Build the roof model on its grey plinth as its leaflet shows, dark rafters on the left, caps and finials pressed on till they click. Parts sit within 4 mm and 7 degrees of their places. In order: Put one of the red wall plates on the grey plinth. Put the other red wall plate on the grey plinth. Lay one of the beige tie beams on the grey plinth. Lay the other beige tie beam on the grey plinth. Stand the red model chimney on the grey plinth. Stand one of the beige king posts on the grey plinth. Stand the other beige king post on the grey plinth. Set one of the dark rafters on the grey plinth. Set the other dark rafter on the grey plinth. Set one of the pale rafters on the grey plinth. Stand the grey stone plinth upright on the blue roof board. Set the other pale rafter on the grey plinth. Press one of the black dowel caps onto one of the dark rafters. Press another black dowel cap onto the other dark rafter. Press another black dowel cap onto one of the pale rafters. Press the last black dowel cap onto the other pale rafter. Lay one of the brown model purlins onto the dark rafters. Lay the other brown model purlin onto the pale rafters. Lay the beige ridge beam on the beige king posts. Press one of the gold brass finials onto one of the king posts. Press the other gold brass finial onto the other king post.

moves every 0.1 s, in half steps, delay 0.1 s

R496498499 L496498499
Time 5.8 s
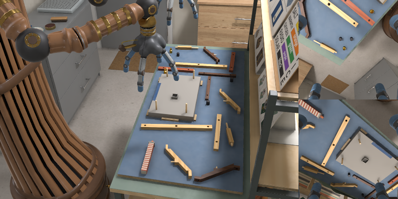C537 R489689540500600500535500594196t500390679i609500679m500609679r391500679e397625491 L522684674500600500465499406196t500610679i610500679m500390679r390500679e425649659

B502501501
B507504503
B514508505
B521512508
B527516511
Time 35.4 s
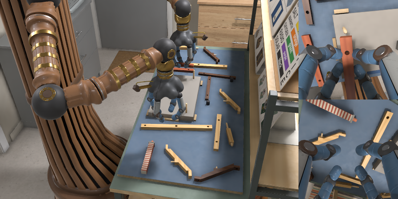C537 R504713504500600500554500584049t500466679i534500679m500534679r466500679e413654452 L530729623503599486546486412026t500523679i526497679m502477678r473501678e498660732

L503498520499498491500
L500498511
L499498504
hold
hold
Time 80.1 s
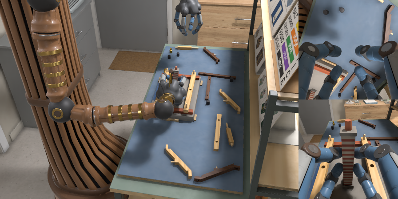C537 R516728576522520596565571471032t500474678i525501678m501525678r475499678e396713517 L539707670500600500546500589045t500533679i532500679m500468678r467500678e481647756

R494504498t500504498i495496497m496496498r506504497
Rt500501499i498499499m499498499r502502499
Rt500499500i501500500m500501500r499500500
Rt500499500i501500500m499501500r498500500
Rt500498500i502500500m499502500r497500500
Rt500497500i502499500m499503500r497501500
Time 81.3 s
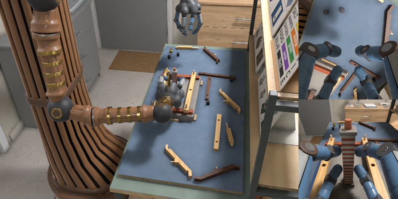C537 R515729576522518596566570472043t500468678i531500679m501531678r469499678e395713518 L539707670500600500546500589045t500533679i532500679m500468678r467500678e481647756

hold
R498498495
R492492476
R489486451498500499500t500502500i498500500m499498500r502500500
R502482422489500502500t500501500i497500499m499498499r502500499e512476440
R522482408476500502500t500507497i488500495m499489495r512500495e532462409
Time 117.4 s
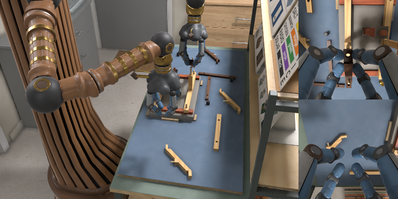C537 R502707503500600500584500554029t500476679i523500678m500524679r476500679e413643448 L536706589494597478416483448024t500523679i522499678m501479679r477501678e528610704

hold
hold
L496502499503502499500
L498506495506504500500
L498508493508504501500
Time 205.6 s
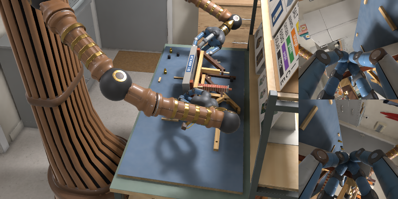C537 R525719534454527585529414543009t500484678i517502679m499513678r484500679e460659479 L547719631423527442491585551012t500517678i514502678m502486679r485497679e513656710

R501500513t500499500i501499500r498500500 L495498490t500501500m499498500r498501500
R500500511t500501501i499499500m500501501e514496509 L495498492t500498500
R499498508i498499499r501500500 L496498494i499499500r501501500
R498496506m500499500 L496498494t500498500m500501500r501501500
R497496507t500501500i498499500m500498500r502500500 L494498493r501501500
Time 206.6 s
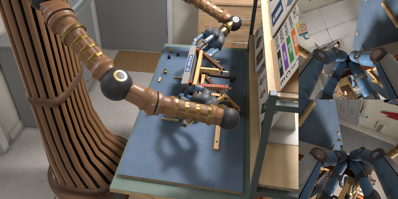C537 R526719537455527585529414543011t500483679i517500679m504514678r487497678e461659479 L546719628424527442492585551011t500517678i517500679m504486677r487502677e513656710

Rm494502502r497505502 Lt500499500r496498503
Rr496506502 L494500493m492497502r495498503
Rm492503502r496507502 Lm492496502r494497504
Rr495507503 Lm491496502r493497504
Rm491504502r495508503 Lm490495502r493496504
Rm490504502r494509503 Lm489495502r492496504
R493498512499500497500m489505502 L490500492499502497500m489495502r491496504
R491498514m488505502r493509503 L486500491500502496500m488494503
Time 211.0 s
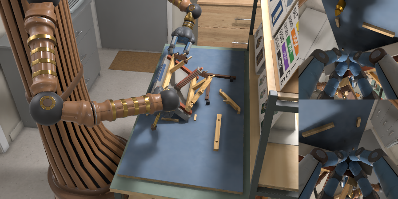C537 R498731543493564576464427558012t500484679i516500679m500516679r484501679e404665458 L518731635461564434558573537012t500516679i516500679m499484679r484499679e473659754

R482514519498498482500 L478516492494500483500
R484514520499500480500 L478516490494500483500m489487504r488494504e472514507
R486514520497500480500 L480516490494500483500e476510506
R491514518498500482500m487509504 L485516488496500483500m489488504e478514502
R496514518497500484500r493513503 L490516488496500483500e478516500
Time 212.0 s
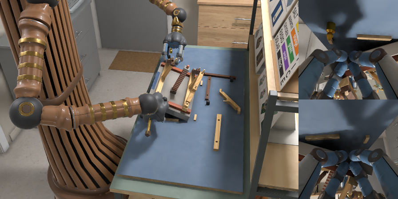C537 R494741544513569572443446562013t500484679i516500679m500517680r486504678e387672462 L514741636481568430578554532013t500516679i516500679m500483679r484498679e458665758

R507510515499502487500r490506504 L501512485496500488500
R508510514499502487500m486507502 L501512485496498488500m488490504r487497505
R508510514498500489500r489505505 L501512485495498490500
R505508515499500491500r488504505 L499508485497498490500r487498505
R503506514501502492500 L499506485496498492500r487498506
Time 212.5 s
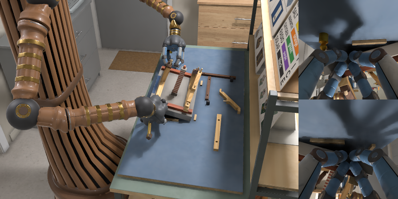C537 R495745544520569570438454563013t500484679i516500679m500516679r487504678e383675465 L516745636488568428583546531013t500516679i516500679m501483679r485498678e453668757

R503504514501502492500r487503506 L499504487496500494500m488491504
R503502514r486502506 L499502487498500495500r487498506
Lm488490504r487499506
Rr485502506 Lm488490504
Rr485502506
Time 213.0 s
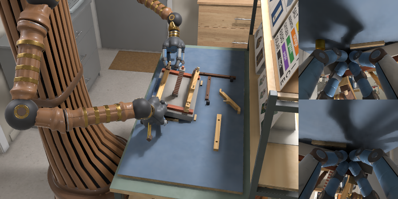C537 R495747544523568569436457564011t500484679i516500679m499514678r486502678e382676466 L516747635492568428585543530012t500516679i516500679m500484679r485499679e452669757

Rm488510504r485501506
Rr484501506
R503496514501500498500 Lm488490503r486499505
R505498515r484500507 L499496487
R508498514501502496500m489511505r483500507 L500498487496498499500
R508500514501502496500 L502500488497498497500
R504502512502500494500m490512505r483500507 L500502487498500495500
R504504512500500494500r483500507 L496502488496500494500
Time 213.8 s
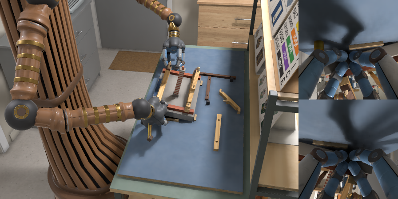C537 R496748544525568569435458564010t500484679i516500679m498514678r485501678e381677467 L517748635493568427586541531011t500516679i516500679m499485678r484501679e451670757

R501504513500500494500 L496504488496500494500
R501504513500500494500m491513505 L496504488496500494500
R501504513501500492500r483500507 L494504487496498494500m490488505
R501504513499502491500m492514505 L494504487496498492500
R499504515500502494500 L495502490
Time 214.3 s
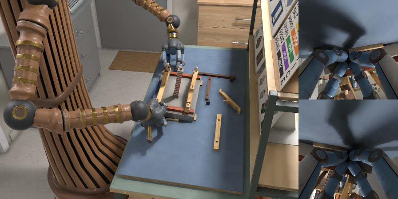C537 R496750544529567568433463564011t500484679i516500679m498514679r485500679e378678469 L517750635497567426588537530011t500516679i516500679m499485678r484500679e447672757

R499502515500500494500m492514505r482500507 L495502490498500495500r486497506
R501502513m493515506 L494502487498500495500r487497506
R501500513501500496500 L494500487497500497500
R499500515501500496500m493515506 L494500487497500497500m491488504
R499500515501500496500m494516506
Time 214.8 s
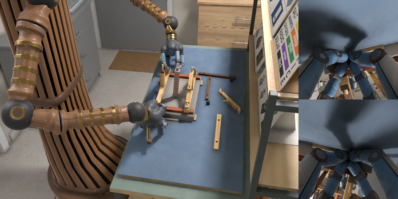C537 R496752544532567567431467565011t500484679i515501679m498514679r484500679e376679470 L517752636500567426590532529012t500516679i514499678m499484679r483500679e445673757

Li503501501r488497505
Ri503499501r484502506 Li505502501m492489504
Rr485503506 Li505502502
Ri504498502m495515505 Li506502503m493489504r489497504
Ri505498502r486504505 Li507502503
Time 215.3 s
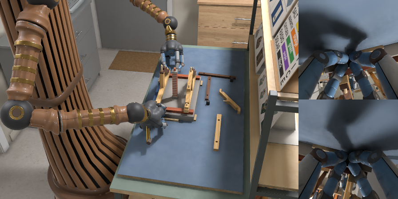C537 R496752544532567567431468565012t500484679i513501677m498515679r483498680e375679470 L516752636500568426590532530013t500516679i512499677m499484679r483501680e445673757

Rm496515505 Li508502504m493489505r489496504
Ri506497503 Li508503504
Rr487504505 L494498487i508503504
Ri506497503m496515506r487505505 Lr490496504
Ri506497503 Li508503503m493489504
R500498511i507497503r488505505 L495498492i509503504
R500496506 L496498494
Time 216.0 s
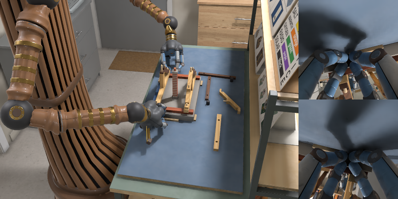C537 R496752544532567567432468565013t500484679i514501679m499516679r483499679e376679470 L516752636500567426590532530012t500516679i514499678m500484679r483501679e445673757

R499496504m496514506r488506505 L496496499
R497496501i507496502r489505504 L497494501i510504504m493490504r491496504
R496492500i507495502m497512505 L497492503r492496503
R496488500m497510504r492504503 L499488504m495492503r494497502
R496480499m498507503r496502501 L499480504m496494502
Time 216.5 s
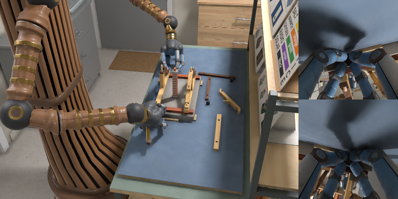C537 R495751542532566567431467565018t500484679i518498680m499521681r475503683e375678469 L517751637500567426590532529016t500516679i518501680m497481681r479498681e444672757

R497472497i501500501m497506502r508497497 L498472506i503501501m497495502r504502498
R496460492i496503499m500498499r510496496 L500460511i496498498m504505498r508503497
R496448488i495503498m503491496r509497496 L501450513i493497497m506508497
R496438483m503490496e494468476 L503440516498500499500e500468522
R494438481i497501499m502492497 L503438520r502501499
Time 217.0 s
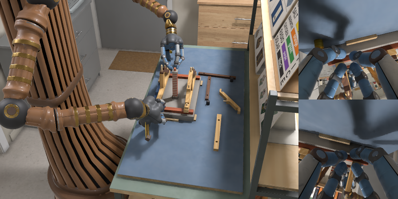C537 R495741540532566568431468565018t500484679i518499679m499522681r483500679e373673465 L517741639501566425590532529016t500516679i518501680m498481680r483499680e443666762

R494460487 L501458513m501502499
R497486497
hold
hold
hold
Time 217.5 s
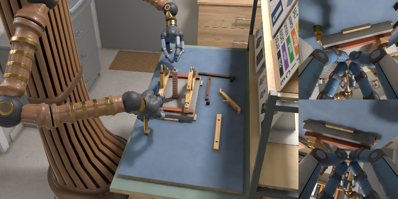C537 R494734538532566568431467565012t500484679i516500679m500516679r484500679e372670464 L518734641501566425590532529013t500516679i516500679m500484679r484500679e443663763

hold
R493482497501502503500 L500476513
R489468496504508506500 L505454521499498502500t500503500i502500500m500497500r497500500
R489470507515522518500 L515444512498488516500t500509500i508500500m500492500r492500500
R492482522525534531500e497488490 L519446494495478530500t500514500i514500500m500486500r486500500
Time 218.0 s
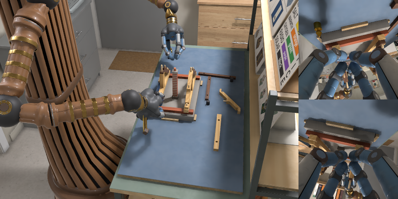C537 R493730537533566568436463567012t500484679i516500679m500516679r484500679e370669463 L519728644501566425589534531015t500517679i517500679m500483679r483500679e443660766

R494488528528540538500e507476481 L521458478493468542500t500514500i515500500m500486500r486500500e536490496
R495490526530540541500t500497500i503500500m500503500r498500500e502486490 L519474471492464550500e537496493
R495494524531540542500t500492500i509500500m500508500r492500500 L518484470490462554500e534502489
R493494523531540542500t500487500i514500500m500514500r487500500e500492496 L515486471492462555500i502500500
R493494523531540542500t500487500i514500500m500514500r486500500e508476484 L512488473492464555500
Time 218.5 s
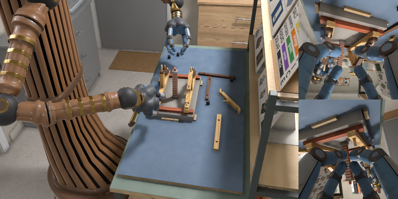C537 R492727544536559572483428568021t500479679i520500679m500520679r480500678e370666461 L524719637497560420552569550046t500533679i533500679m500468679r468500679e453658764

R494494521531538542500e504486489 L510492474492466555500
R494496521531536542500e497504501 L510494474494466555500
R495494519533536542500e495508507 L512492474496466556500
R496496522533536544500 L512492474496468556500
R494498521534536545500 L512494474496468556500
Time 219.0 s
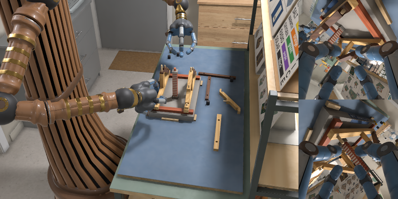C537 R491726550540553575537416540044t500468679i532500679m500532679r468500678e369664460 L528717630494554416491584554046t500533679i533500679m500468679r468500679e461658761

R495496519535534543500 L510494474495468558500e528500487
R495496519534532545500 L509494476495470558500e530496488
R497496520534532545500 L509494476495472558500e533494487
R497496520534530545500 L512494474497472559500
R497498520534530545500 L510494474496472561500
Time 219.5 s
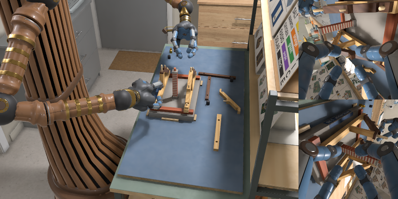C537 R491725556543546578576435496044t500468679i532500679m500532679r468500678e368666461 L531715623490546412434564540046t500533679i533500679m500468679r468500679e470656758

R494498521536530546500 L509494476496474561500e532496482
R494496521536528546500 L509496476499476559500
R496496522536526546500e510498495 L510496474499476559500
R497498520537526548500 L511498472498478561500
R496498522537526548500 L511500470500478562500e539494476
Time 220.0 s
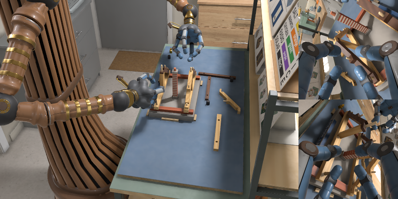C537 R490724561545539580589476461044t500468679i532500679m500532679r468500678e369666461 L534714616488539409405520522046t500533679i533500679m500468679r468500679e477654754

R498498523538524546500 L509502469500480562500e531506473
R497498525538522546500 L509504469500480562500e518526470
R496498526537522548500 L508510467500480562500e507544464
R498498529537522548500 L508516467502482563500e504548461
R500502528537520544500 L506528468502484558500e505550459
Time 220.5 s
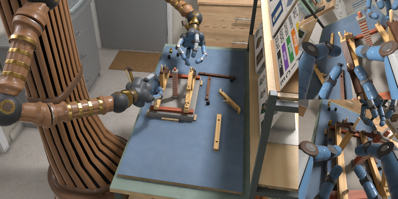C537 R490723568548531582572540443044t500468679i532500679m500532679r468500678e373666461 L538716606484530406410456501046t500533679i533500679m500468679r468500679e483661745

R503504527533516538500 L501536468501488548500e503550458
R505508527522510527500 L499538474500492528500e493550463
R507510526511506515500 L496536482501498509500e492540469
R504506517 L495524490
hold
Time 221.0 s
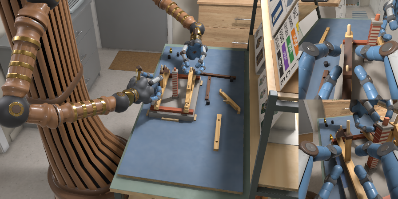C537 R492725576549526583551569448044t500468679i532500679m500532679r468500678e377670462 L538725599482526405428431495046t500533679i533500679m500468679r468500679e482672736

hold
hold
hold
hold
R500498500 L499498502
L499498502
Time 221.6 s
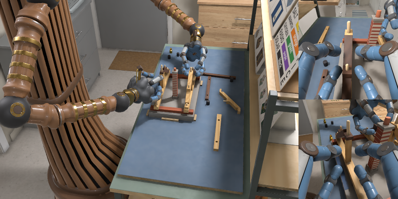C537 R492725576550526583552568448044t500468679i532500679m500532679r468500678e377670462 L538725599482526405427432495046t500533679i533500679m500468679r468500679e482672736

R499500502
hold
hold
R498498499
R503500510 L495502490500498500500
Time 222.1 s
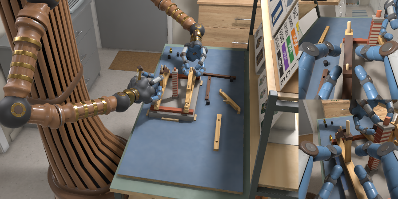C537 R493725576549526583552568448044t500468679i532500679m500532679r468500678e377670462 L539725599482526405427432495046t500533679i533500679m500468679r468500679e482672737

R513506528 L490506471
R522512543 L487510455498498499500
R526514546499500502500 L487514448e511516470
R524512543 L489514451500498500500
R520510537500502500500 L490510458
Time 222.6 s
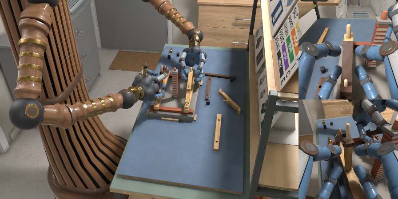C537 R499728586549526583551569448044t500468679i532500679m500532679r468500678e390674464 L536728588483525405427432495046t500533679i533500679m500468679r468500679e484675730

R512506526 L492506471
R501502513
hold
hold
Rt500505500i495500500m500495500r504500500 Lt500496500i495500500m500505500r505500500
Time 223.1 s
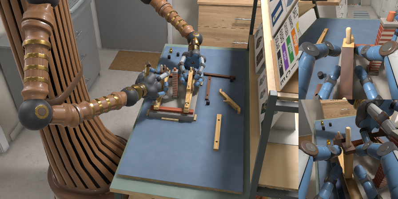C537 R500729589550526583551569448044t500468679i532500679m500532679r468500678e393676465 L535729584484525405427432494046t500533679i533500679m500468679r468500679e485677728

hold
Rt500505500m500495500 Lt500496500i495500500m500505500r505500500
Rt500505500i495500500m500494500r504500500 Lt500496500i495500500m500506500r505500500
Rt500505500i495500500m500494500r504500500 Lt500496500i495500500m500506500r505500500
Rt500505500i495500500m500494500r504500500 Lt500496500i495500500m500506500r505500500
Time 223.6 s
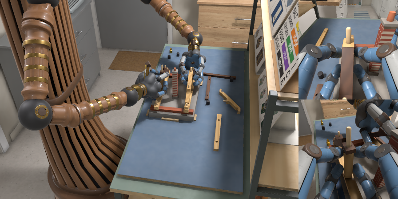C537 R500729589550526583551569448032t500475679i526500679m500526679r473500679e393675465 L535729584484525405427432494034t500527679i527500679m500474679r473500679e485677728

Rt500500499i500500499m500499499r505500500 Lt500496501i494500500m500506500r501500500
Rt500502499i497500499m500496499r501500500 Lt500499500i498500499m500503499r502500499
Rt500506497i493499497m499492496r505500497 Lt500497498i494501497m499507496r507499497
Rt500508497i489499496m499488495r508500496 Lt500494496i491501495m499510494r512499495
Rr508501496 Lm499509495r511499495
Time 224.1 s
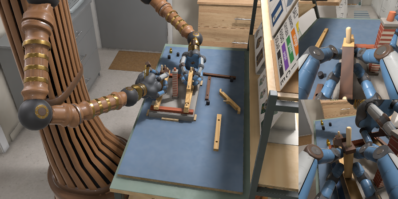C537 R500729589550526583551569448026t500477679i523501679m502522679r477499678e393675465 L535729584484525405427432494026t500524678i523499679m501479679r477501679e485677728

Rm498491496r506502497 Li493502496m498507496
Ri494495497m496493496 Lr507497496
Rr505504498 Li494503497m496507497
Lr507496497
R498498499500496500500i494494497m495494497
